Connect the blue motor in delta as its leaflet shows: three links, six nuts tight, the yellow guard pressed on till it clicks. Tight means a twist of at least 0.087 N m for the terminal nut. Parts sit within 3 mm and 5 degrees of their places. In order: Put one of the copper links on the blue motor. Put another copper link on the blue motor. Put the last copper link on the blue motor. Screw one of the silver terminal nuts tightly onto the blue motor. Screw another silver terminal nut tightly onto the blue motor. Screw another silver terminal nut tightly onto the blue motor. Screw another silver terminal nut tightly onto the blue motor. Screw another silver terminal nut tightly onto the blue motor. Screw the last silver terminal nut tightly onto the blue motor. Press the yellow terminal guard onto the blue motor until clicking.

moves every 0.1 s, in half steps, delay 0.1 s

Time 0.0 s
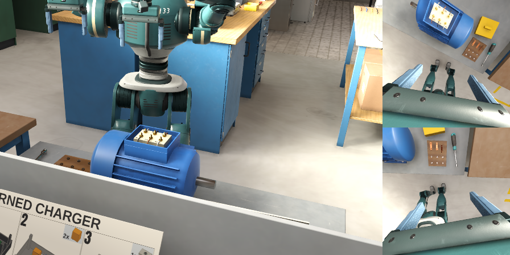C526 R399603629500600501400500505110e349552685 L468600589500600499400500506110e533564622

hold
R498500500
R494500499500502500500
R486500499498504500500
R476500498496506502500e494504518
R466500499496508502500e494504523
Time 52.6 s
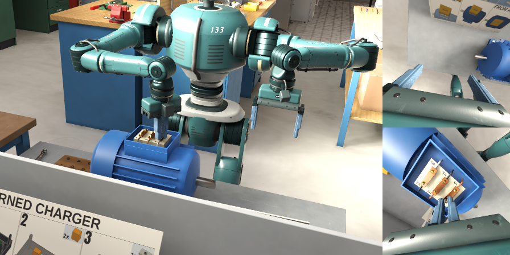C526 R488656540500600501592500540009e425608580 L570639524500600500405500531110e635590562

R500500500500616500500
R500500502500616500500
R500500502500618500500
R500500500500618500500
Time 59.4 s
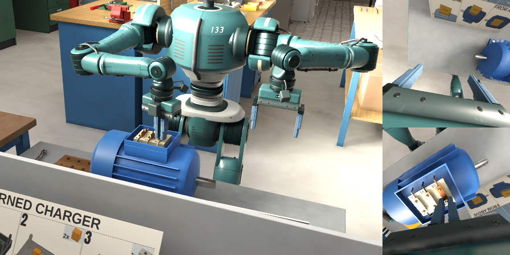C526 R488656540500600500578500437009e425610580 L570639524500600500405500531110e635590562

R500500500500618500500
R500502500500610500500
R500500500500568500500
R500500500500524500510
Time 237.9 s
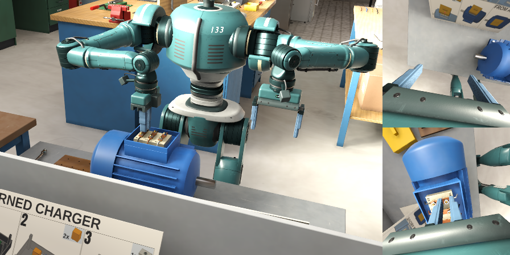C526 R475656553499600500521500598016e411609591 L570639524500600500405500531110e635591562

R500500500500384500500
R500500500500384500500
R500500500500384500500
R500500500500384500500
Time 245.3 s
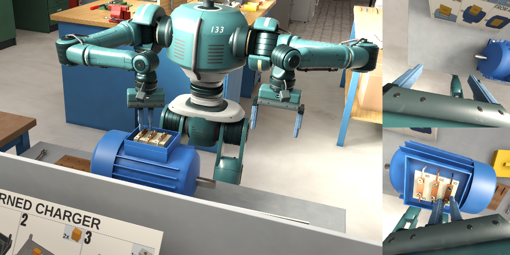C526 R475656553500600500404500472016e410606591 L570639524500600500405500531110e635591562

R500500500500454500500
hold
hold
R500500500500502500484
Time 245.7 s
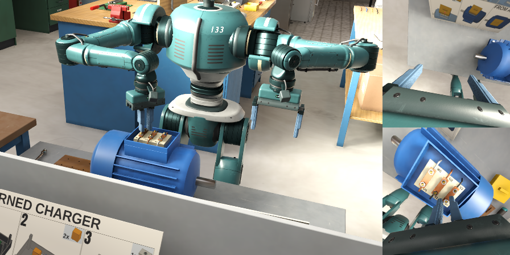C526 R475656553500600500417500444016e410606591 L570639524500600500405500531110e635591562

hold
hold
hold
R500500500500508500500
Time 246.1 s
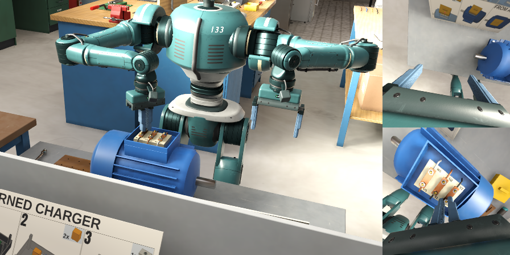C526 R475656553500600500417500444009e410606591 L570639524500600500405500531110e635591562

R500500500500548500500
R500500500500592500500e502498498
R500500500500612500500
R500500500500616500500
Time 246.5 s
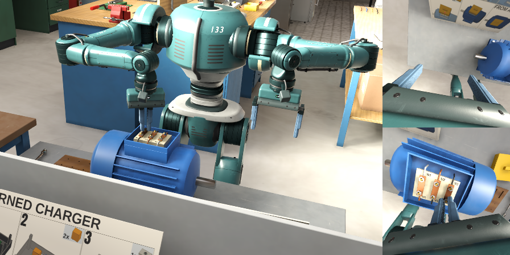C526 R475656553500600500400500498009e410606591 L570639524500600500405500531110e635590562

R500500500500616500500
R500500500500616500500
R500500500500616500500
R500500500500616500500
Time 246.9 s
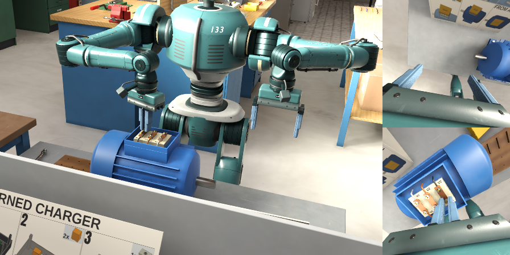C526 R475656553500600500426500568009e411607591 L570639524500600500405500531110e635590562

R500500500500616500500
R500500500500616500500
R500500500500616500500e500502500
R500500500500618500500
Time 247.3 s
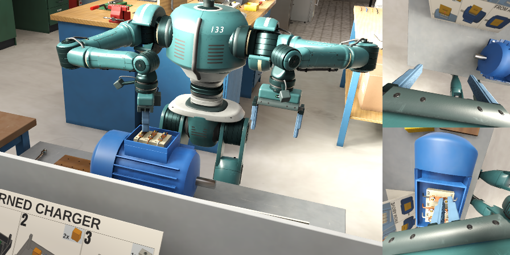C526 R475656553500600500504500600009e411609591 L570639524500600500405500531110e635590562

R500500500500618500500
R500500500500616500500
R500500500500616500500
R500500500500616500500
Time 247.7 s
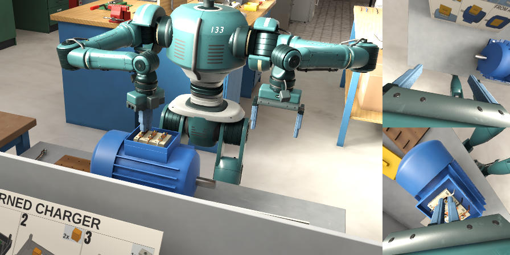C526 R475656553500600501579500561009e411610591 L570639524500600500405500531110e635591562

R500500500500616500500
R500500500500616500500
R500500500500616500500
R500500500500618500500
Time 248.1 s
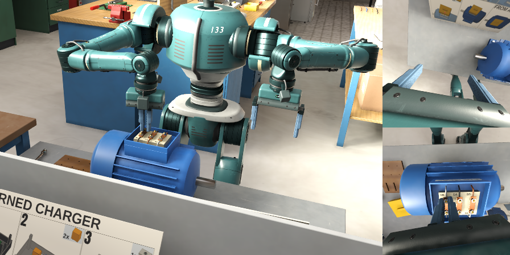C526 R475656553500600501598500479009e412612591 L570639524500600500405500531110e635591562

R500500500500616500500e500500500
R500500500500616500500
R500500500500618500500
R500500500500608500500
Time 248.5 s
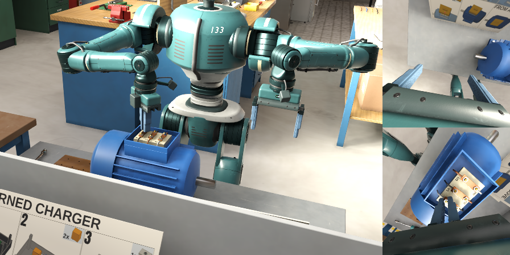C526 R475656553501600500546500411009e412613591 L570639524500600500405500531110e635591562

R500500500500568500500
R500500500500524500510
R500500500500504500507
hold
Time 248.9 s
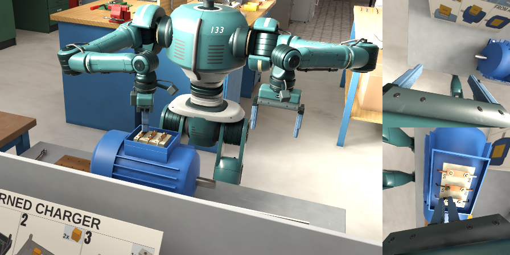C526 R475656553501600500506500400009e412614591 L570639524500600500405500531110e635591562

hold
hold
hold
R500500500500492500500
R500500500500452500500
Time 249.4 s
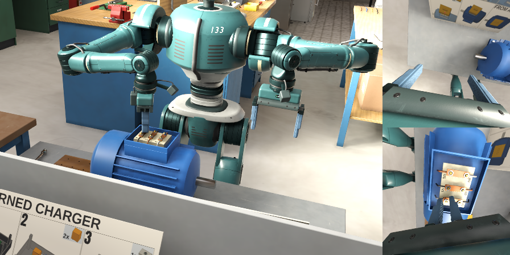C526 R475656553501600500506500400016e412614591 L570639524500600500405500531110e635591562

R500498500500408500500
R500498500500388500500
R500500500500384500500
R500500500500382500500
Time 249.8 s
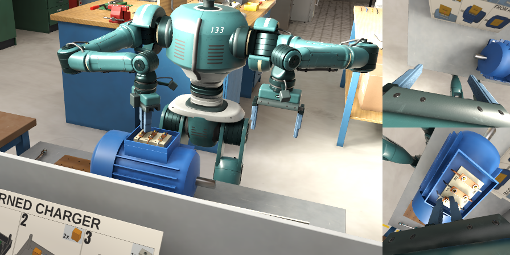C526 R475656553501600501559500419016e412613591 L570639524500600500405500531110e635591562

R500500500500382500500
R500500500500384500500
R500500500500384500500
R500500500500384500500
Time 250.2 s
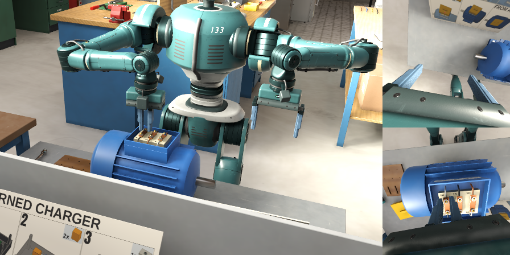C526 R475656553500600501600500494016e411611591 L570639524500600500405500531110e635591562

R500500500500384500500
R500500500500384500500
R500500500500384500500
R500500500500384500500
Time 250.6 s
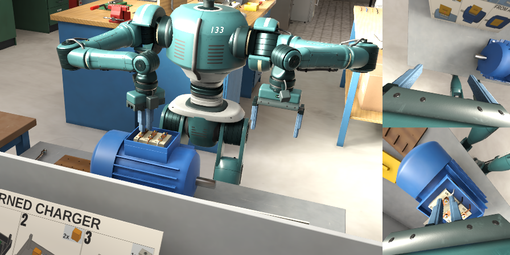C526 R475656553499600501569500572016e411610591 L570639524500600500405500531110e635591562

R500498500500384500500
R500500500500384500500
R500500500500382500500
R500500500500382500500
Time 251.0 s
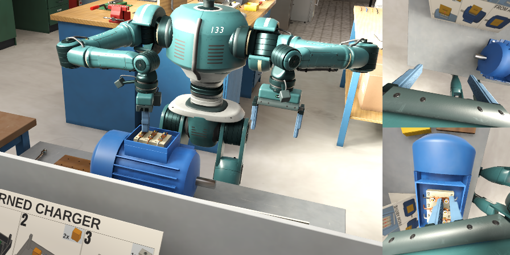C526 R475656553499600500489500599016e411608591 L570639524500600500405500531110e635591562

R500500500500384500500
R500500500502384500500
R500500500502384500500
R500500498500384500500
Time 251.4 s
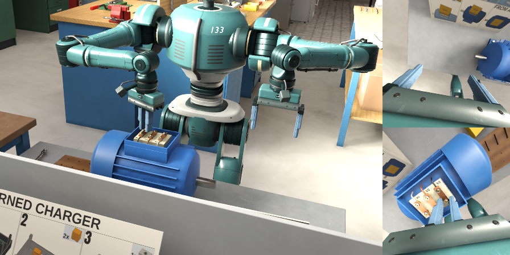C526 R475656553500600500411500546016e411607591 L570639524500600500405500531110e635591562

R500500500500384500500
R500500500500382500500
R500500500500390500500
R500500500500432500500
